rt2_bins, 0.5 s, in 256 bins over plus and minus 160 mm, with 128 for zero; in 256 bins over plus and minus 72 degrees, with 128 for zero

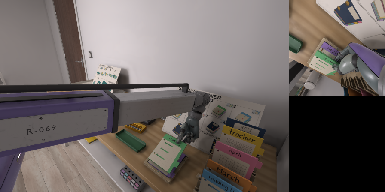R 701 36 84, -88 -24 -41, 41 8 -91, 0, tips 14 39 122, 23 54 121, 7 54 122, -8 29 64, -17 31 56. Base. Camera 321 -305 517, 46 80 -38, 87 -49 1

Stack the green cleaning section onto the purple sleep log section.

0 131 129 115 128 128 128 254 128 128 128 128 128 128 128 128 128 128 128 128 128 128 128 128 128 128
